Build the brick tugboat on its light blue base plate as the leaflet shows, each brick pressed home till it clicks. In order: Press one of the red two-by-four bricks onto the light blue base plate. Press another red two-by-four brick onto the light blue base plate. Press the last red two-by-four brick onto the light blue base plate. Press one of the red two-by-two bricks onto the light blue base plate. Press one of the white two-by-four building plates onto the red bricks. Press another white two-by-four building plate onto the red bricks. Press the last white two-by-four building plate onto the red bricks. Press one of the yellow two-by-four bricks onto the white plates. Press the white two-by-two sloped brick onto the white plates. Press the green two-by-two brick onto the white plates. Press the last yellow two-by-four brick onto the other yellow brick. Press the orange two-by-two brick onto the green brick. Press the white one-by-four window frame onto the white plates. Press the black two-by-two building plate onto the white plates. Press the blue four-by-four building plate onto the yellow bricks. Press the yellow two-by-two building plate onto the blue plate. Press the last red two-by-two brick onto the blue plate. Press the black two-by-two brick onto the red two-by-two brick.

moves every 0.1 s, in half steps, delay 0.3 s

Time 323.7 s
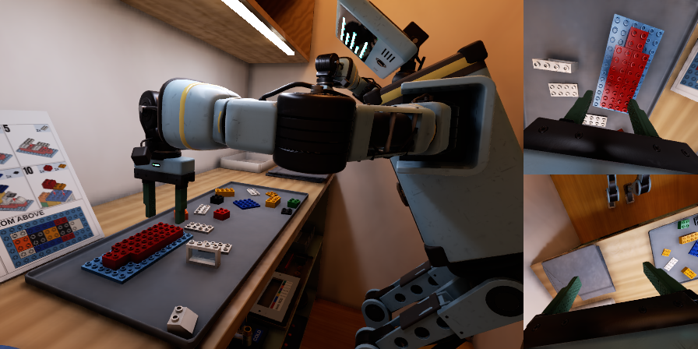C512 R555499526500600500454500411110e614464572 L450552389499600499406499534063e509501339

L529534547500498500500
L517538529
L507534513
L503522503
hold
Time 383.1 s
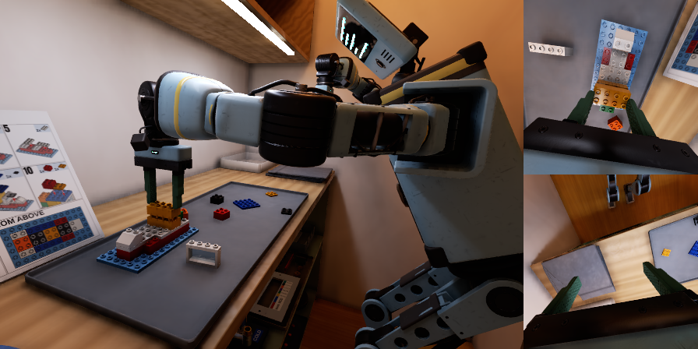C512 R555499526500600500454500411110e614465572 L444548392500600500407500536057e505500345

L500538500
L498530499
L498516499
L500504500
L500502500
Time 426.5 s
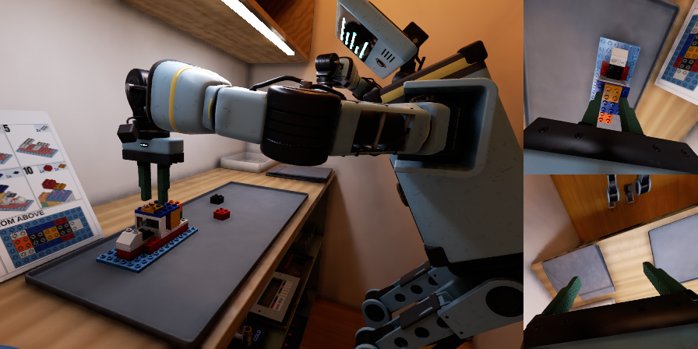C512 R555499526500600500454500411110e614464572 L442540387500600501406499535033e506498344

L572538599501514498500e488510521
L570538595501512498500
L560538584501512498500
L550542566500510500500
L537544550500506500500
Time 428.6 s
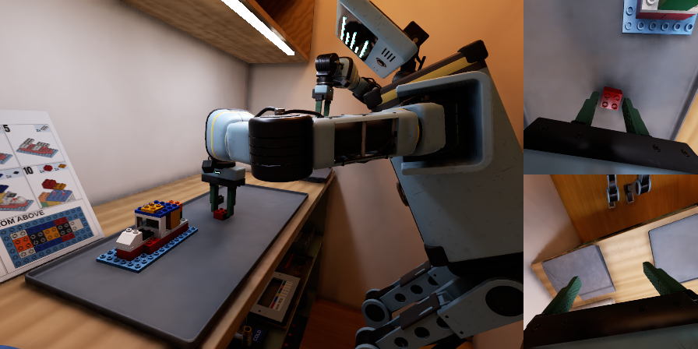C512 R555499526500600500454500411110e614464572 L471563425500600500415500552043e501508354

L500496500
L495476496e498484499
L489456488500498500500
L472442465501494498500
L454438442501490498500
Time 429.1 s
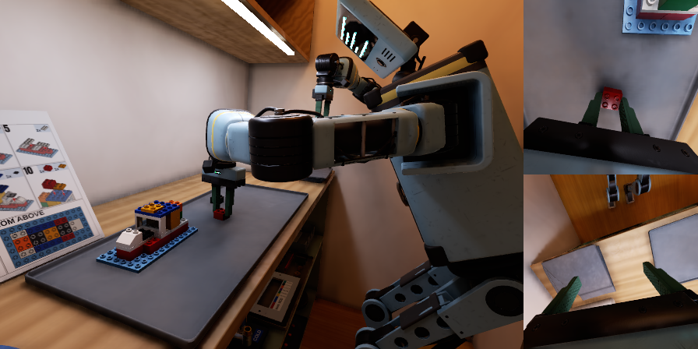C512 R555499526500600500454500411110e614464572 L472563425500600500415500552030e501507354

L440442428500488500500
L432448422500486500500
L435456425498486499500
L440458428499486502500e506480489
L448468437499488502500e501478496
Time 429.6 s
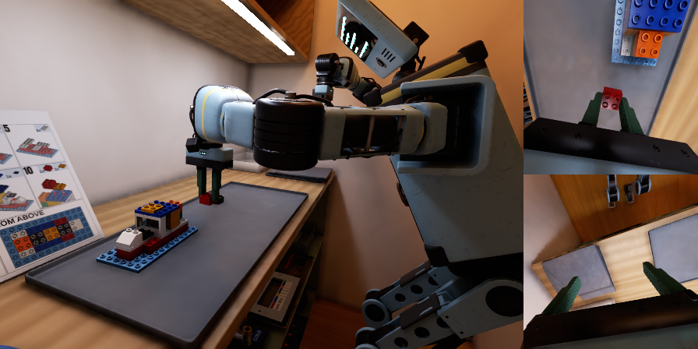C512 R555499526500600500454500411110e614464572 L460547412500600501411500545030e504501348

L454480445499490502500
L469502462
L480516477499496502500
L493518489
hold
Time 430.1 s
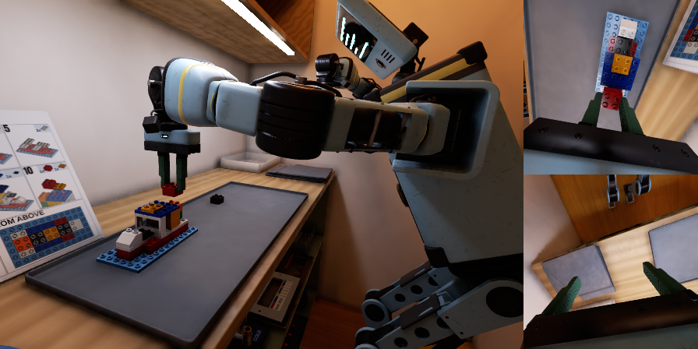C512 R555499526500600500454500411110e614465572 L445539395500600500406500535030e504498346

hold
L499500502
hold
hold
hold
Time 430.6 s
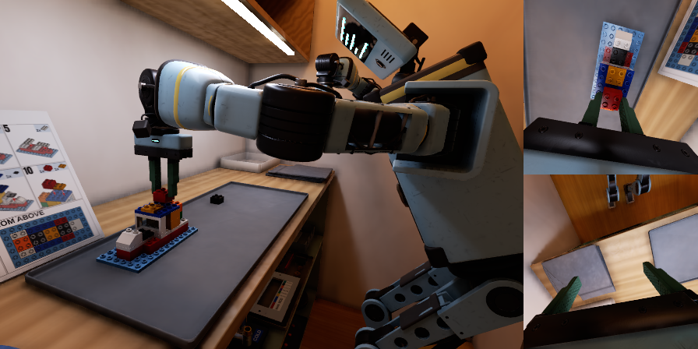C512 R555499526500600500454500411110e614465572 L444541393500600500406500534030e504498346

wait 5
L501506496
L499510494
L499508494
L499504494
L500502497
L500504500
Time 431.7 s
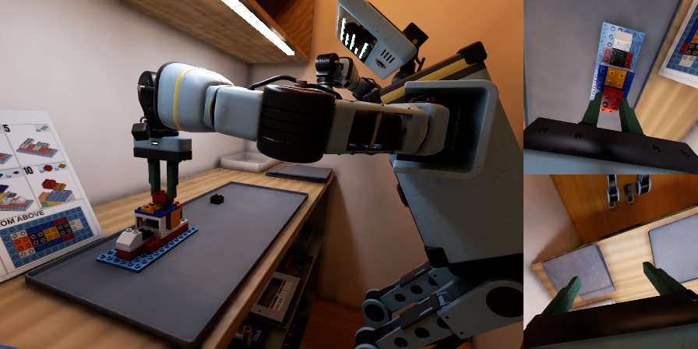C512 R555499526500600500454500411110e614465572 L443543392500600500406500534030e505499346

L500516500
L500526500
L500524500
hold
hold
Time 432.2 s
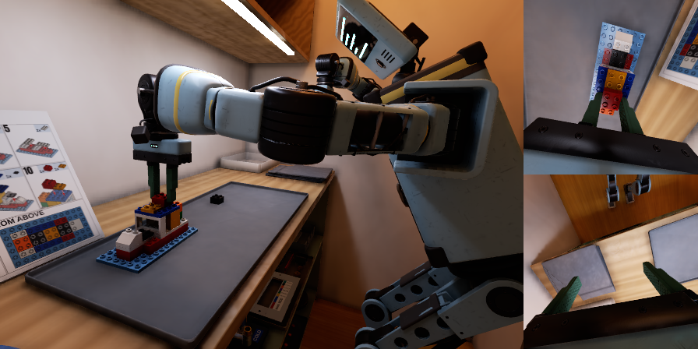C512 R556499526500600500454500411110e614465572 L443544392499600500406499534031e505500345

L500510500
L500502500
L500500500
L500500500501500498510
L500500500501500498508
hold
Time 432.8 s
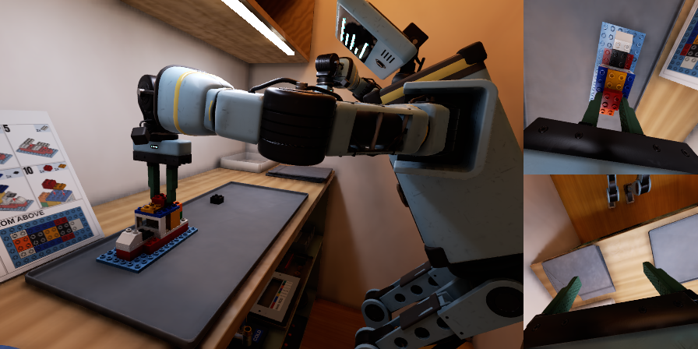C512 R555499526500600500454500411110e614465572 L443544392500600500406500534030e505500345

hold
hold
hold
hold
hold
hold
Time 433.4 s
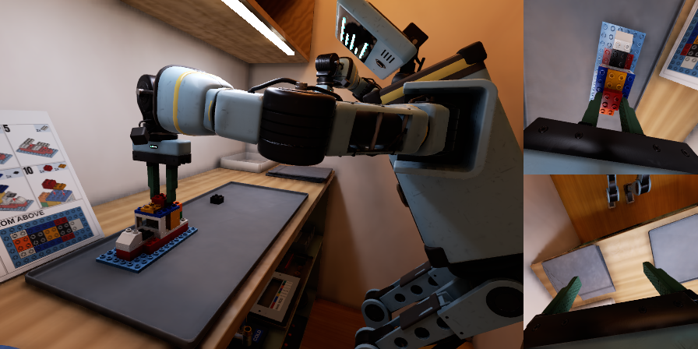C512 R555499526500600500454500411110e614465572 L443544392500600501406500534039e505500345

L500496500
L500488500
L502470504
L504456514500500500504
L512460546500502500500
L523476577
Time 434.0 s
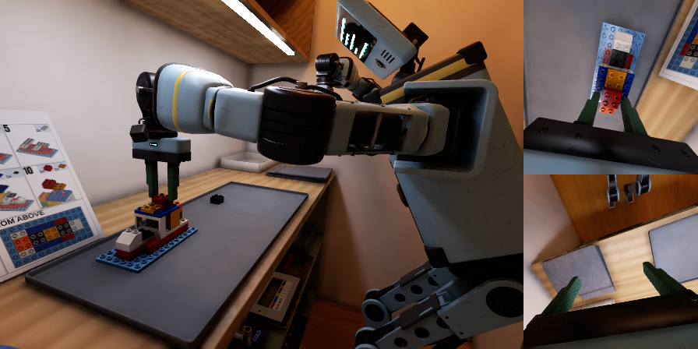C512 R555499526500600500454500411110e614465572 L443541392500600501406500534038e505499346

L529500601499502502500e479498542
L532524608499502502500e477504551
L533534612500504500500e476512558
L533536609e478512559
L535538610501502498500e478516569
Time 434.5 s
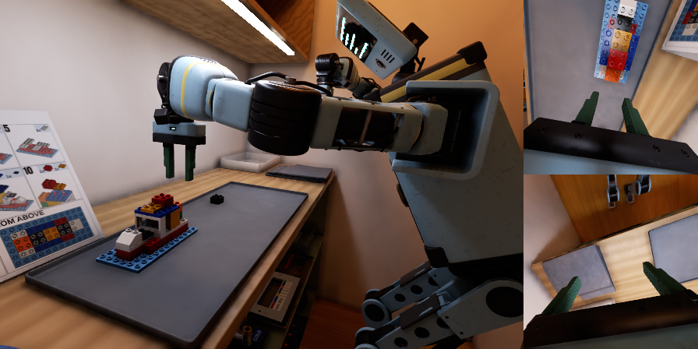C512 R555499526500600500454500411110e614464572 L450538413500600500406500535042e500498355

L533532612500504500500e481512575
L531532605e486512571
L530534593500502500500e489516571
L524536576e494516559
L518542558502502501500
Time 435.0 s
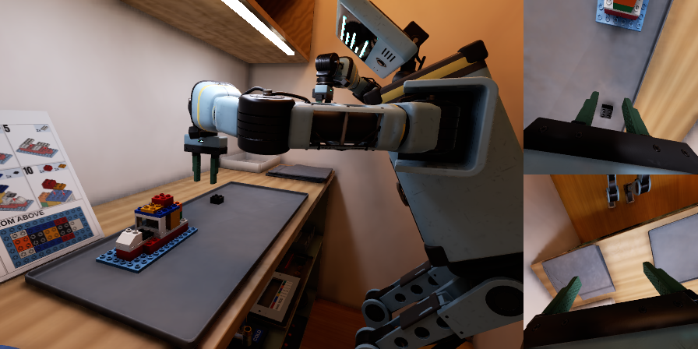C512 R555499526500600500454500411110e614464572 L459547443500600499408500538042e495501374

L509544533
L505538517
L501522506
L502508501
hold
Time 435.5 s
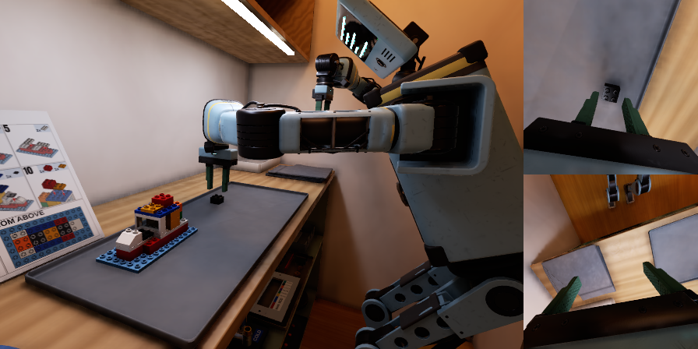C512 R555499526500600500454500411110e614464572 L463558456500600500408500539042e494506385

hold
hold
L500508500
L502516501500498500500
L502518501
L500516500
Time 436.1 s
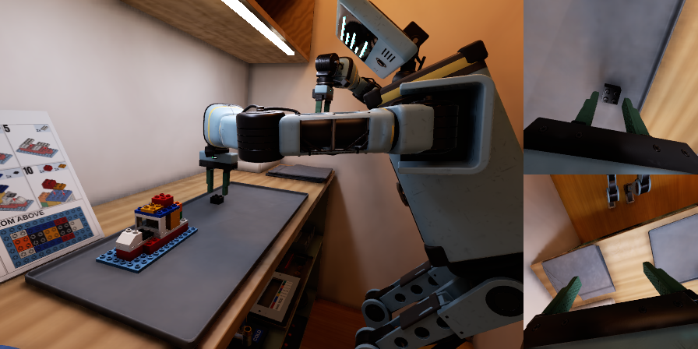C512 R555499526500600500454500411110e614464572 L464559456500600500408500539042e494507385

L500512500
L500508500
hold
L500502500500500500478
hold
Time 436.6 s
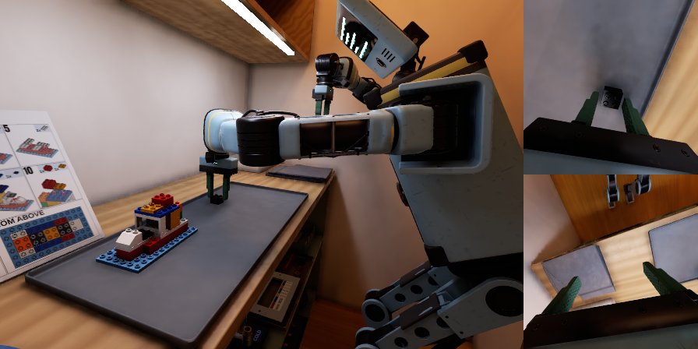C512 R555499526500600500454500411110e614464572 L464563457500600500408500538042e494509385

hold
hold
L498496499
L498478493
L494456482
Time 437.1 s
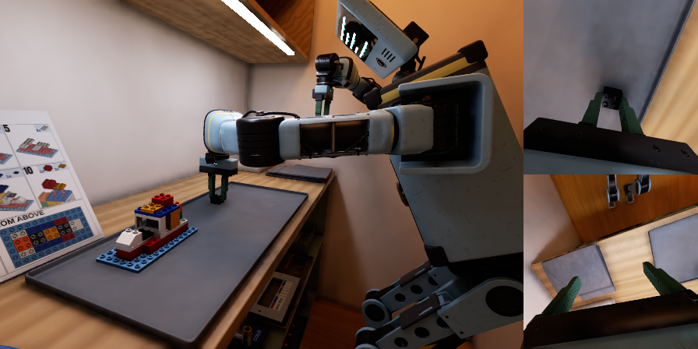C512 R555499526500600500454500411110e614464572 L464563457500600500408500538031e494509385

L485446455
L478444426500498497500e502470443
L470448407e508470429
L469454398500498500500e512480428
L467458394e515482430
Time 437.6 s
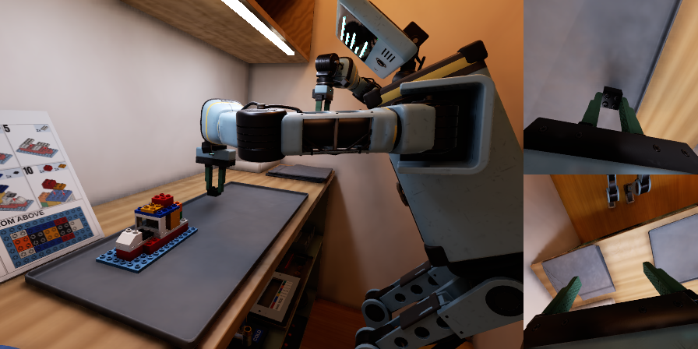C512 R555499526500600500454500411110e614464572 L461552447500600500407500538030e494504377

L467458391498498499500e520478431
L468456392
L467458394498498499500
L468460402500498500500
L473466409500496500500
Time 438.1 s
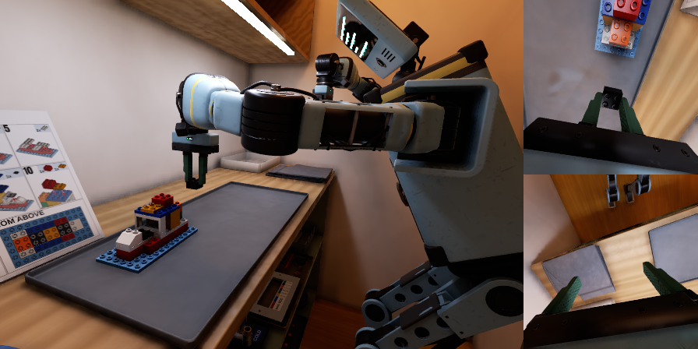C512 R555500526500600500454500411110e614464572 L452540418500600500407500536030e499498358

L476478419
L480496432
L487516456
L492528478
L498520493
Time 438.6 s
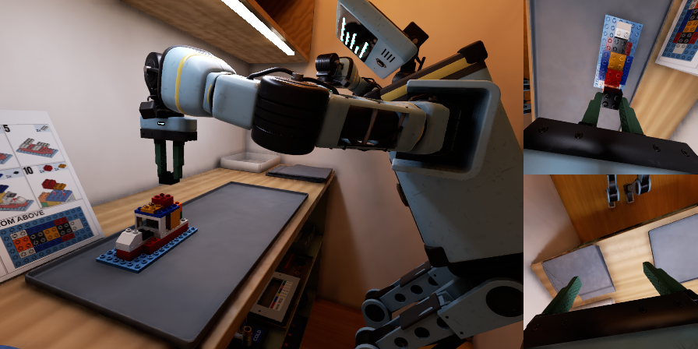C512 R555499526500600500454500411110e614464572 L444533395501600501406500534030e503496348

hold
hold
L500502500
hold
hold
hold
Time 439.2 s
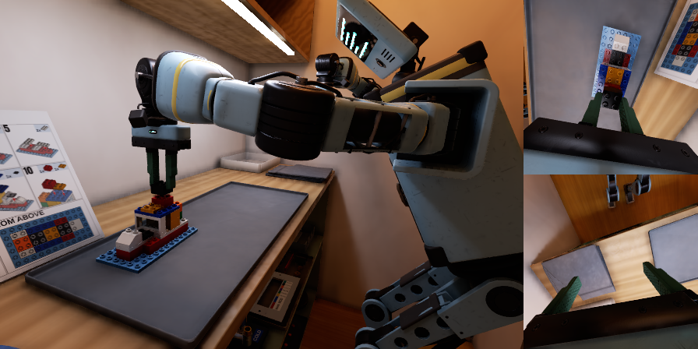C512 R555499526500600500454500411110e614464572 L443537392500600500406500534030e504498347

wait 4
L502502501
L502506501
L500506500
L498506499
L500508500
L500518500
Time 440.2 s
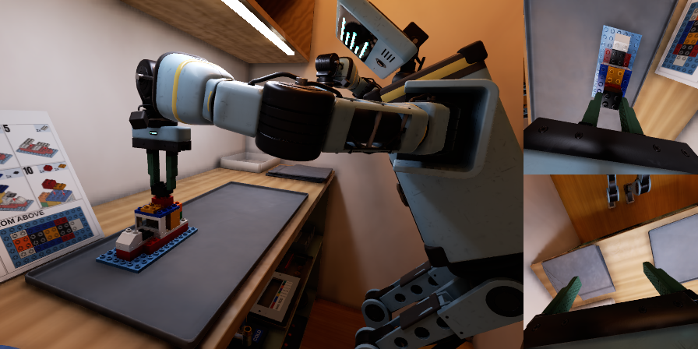C512 R555499526500600500454500411110e614464572 L443538392500600500406500534030e504498346

L500526500e504500495
L501524498e504502495
Le503506497
hold
hold
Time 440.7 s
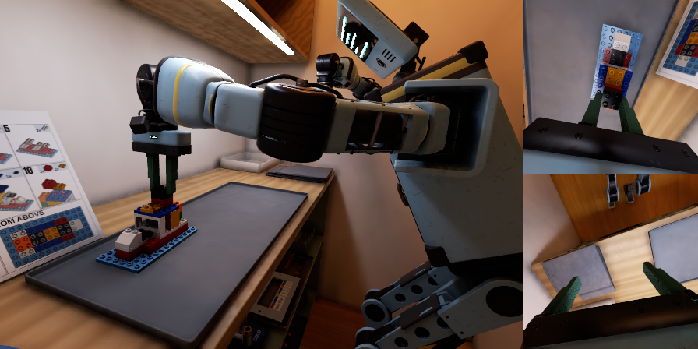C512 R556499526500600500454500411110e615464572 L443540392499600501406499534031e505498346

hold
L500510500
L500502500
L500500500
L500500500498500499510
L501500498500500500508
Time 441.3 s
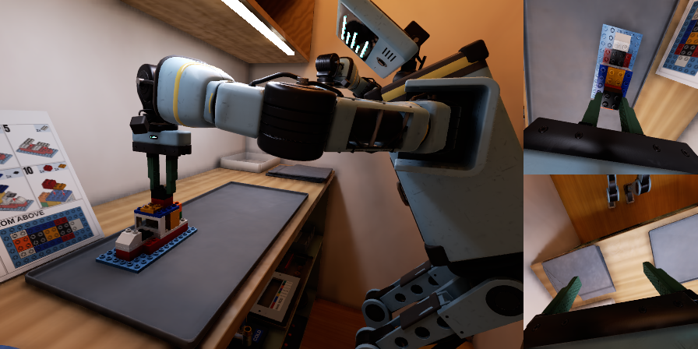C512 R555499526500600500454500411110e614464572 L443539392500600500406500534030e504498346

hold
L500500500
hold
L500496500
L500490500
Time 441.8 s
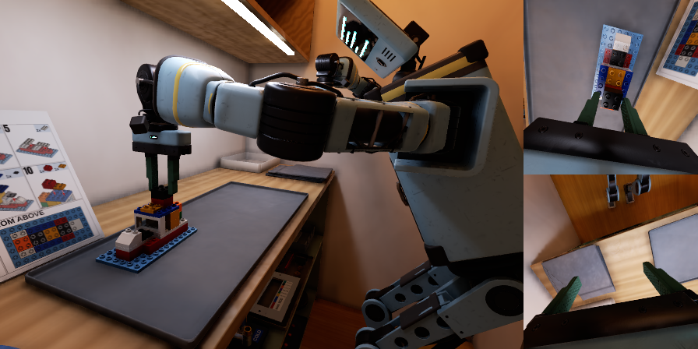C512 R555499526500600500454500411110e614464572 L443539392500600500406500534038e505498346

L500474500
L498458499500500500504
L501440486
L505430471500500500508
L509440451
L509456435500500500506
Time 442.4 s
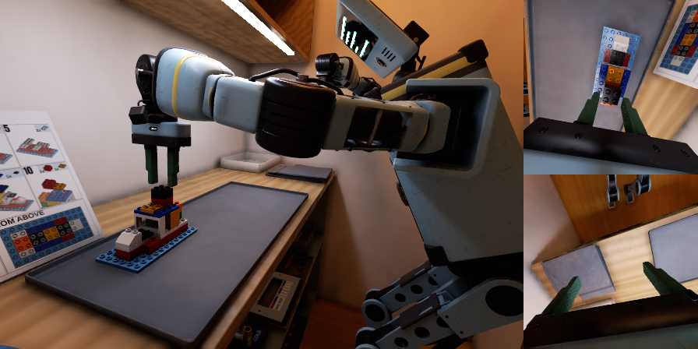C512 R555499526500600500454500411110e614464572 L443532391500600500406500534042e504495347

L509468435
L508474445498500499503
L508480455
L505484468
L502492481
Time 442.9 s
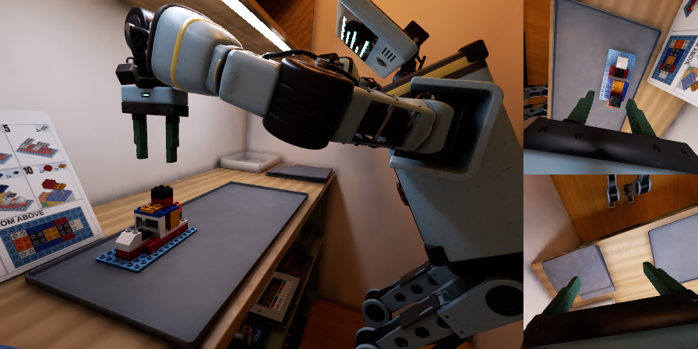C512 R555499526500600500454500411110e614464572 L445519376500600500406500534060e509492340

hold
L500500500
hold
hold
hold
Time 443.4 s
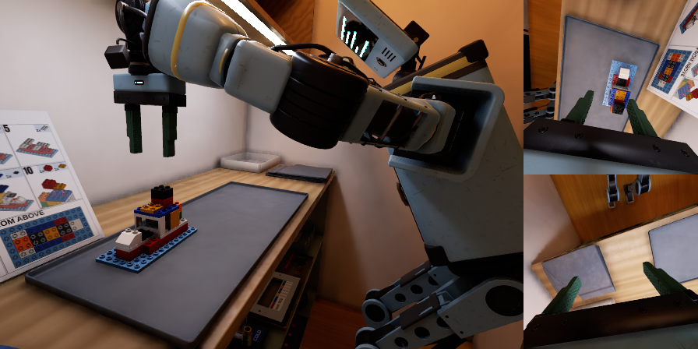C512 R555499526500600500454500411110e614464572 L446516370500600500406500534060e510491338

hold
hold
hold
hold
hold
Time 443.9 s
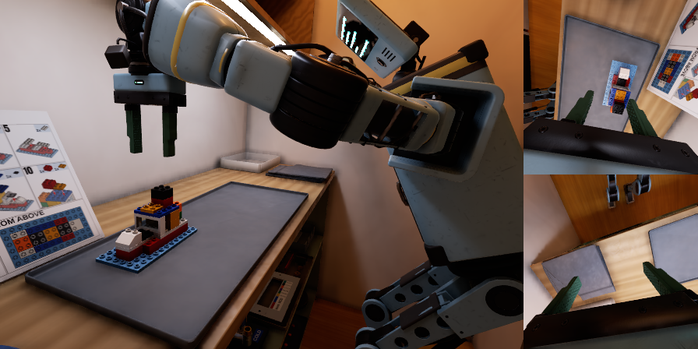C512 R555499526500600500454500411110e614464572 L446516370500600500406500534060e510491338

hold
hold
hold
hold
hold
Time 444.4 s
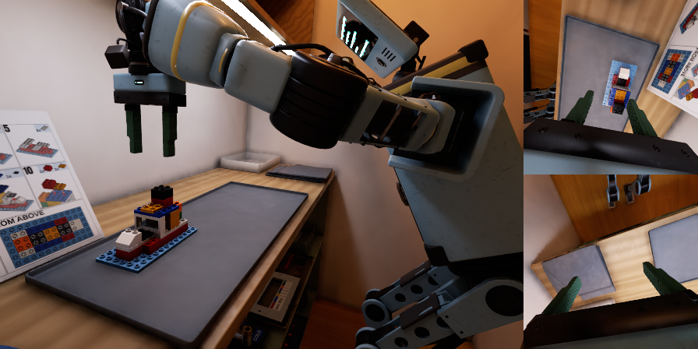C512 R555499526500600500454500411110e614464572 L446516370500600500406500534060e510491338

done
